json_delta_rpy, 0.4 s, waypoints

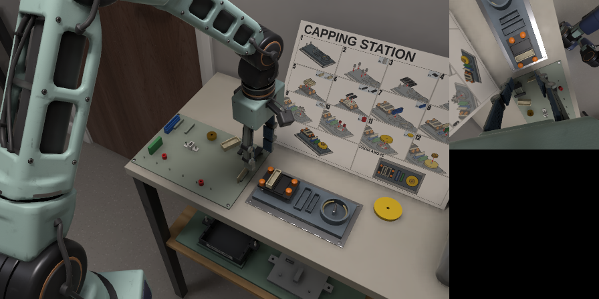R 408 -318 79, 1 -1 -100, -73 69 -1, 56. Base. Camera -205 -255 775, 67 1 -74, -5 -100 -6

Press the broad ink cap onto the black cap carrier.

{"arm": {"position": {"x": 93.3, "y": 57.6, "z": -15.2}, "rotation": {"roll": 0.2, "pitch": 0.0, "yaw": -17.4}}, "base": {"forward": 0.1, "left": 0.0, "turn_left": 0.0}}
